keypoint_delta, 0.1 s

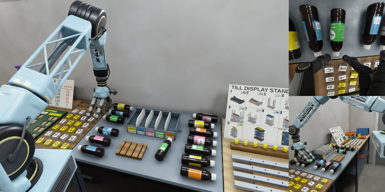R -305 644 1039, -5 99 -14, -38 -15 -91, 35, tips 0 -31 175, 30 124 157, 0 27 178, -30 124 157. Base. Camera 717, -3 47 88, 100 6 0

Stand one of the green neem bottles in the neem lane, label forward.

R499518498499500496502501505t500500500i500500500m500499500r500500500
